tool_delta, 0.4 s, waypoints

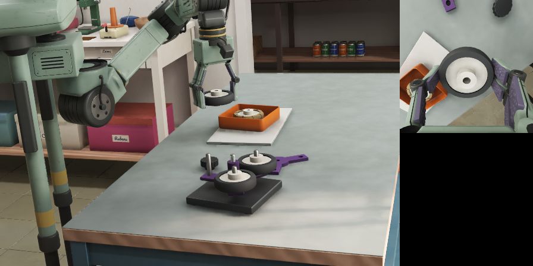R 10 412 1563, 0 100 0, -91 0 -41, 80. Base. Camera 543, -2 30 95, 100 7 0

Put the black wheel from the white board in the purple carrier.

R641583497500501463490 B500500500
